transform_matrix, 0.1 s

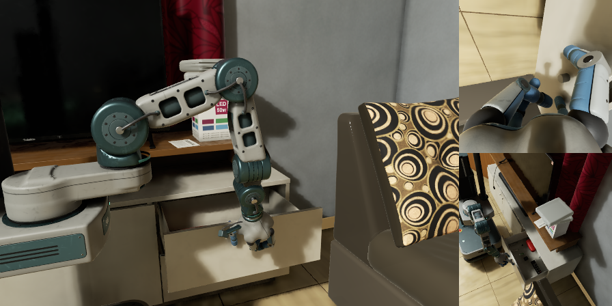R 588 124 115, 26 37 -89, 60 66 45, 30, tips 0 28 121, 79 0 158, 0 77 158, 0 0 150. Camera 231 -732 656, 29 92 -25, 95 -31 -2
matrix: -0.759 0.599 0.257 0.588 0.650 0.664 0.369 0.124 0.051 0.447 -0.893 0.115; gripper: 0.030; thumb: 0.000 0.028 0.121; index: 0.079 0.000 0.158; middle: 0.000 0.077 0.158; ring: 0.000 0.000 0.150

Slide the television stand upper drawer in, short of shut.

matrix: -0.760 0.598 0.255 0.588 0.648 0.665 0.371 0.154 0.052 0.447 -0.893 0.116; gripper: 0.039; index: 0.092 0.000 0.155; middle: 0.000 0.087 0.156
